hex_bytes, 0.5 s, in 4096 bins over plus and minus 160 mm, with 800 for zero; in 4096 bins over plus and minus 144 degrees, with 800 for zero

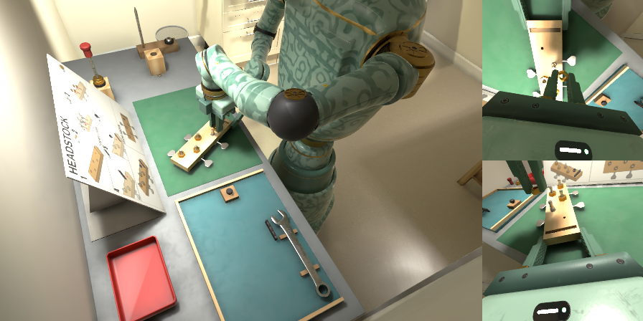R -22 726 726, -51 34 -79, -84 0 54, 63. L -43 658 635, 1 100 -1, 70 -2 -72, 18. Base. Camera 751, 4 79 61, 100 -5 0

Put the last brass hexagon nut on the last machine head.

80080080080080080084C80E75A8A57FE7FE7B7FFD800800800
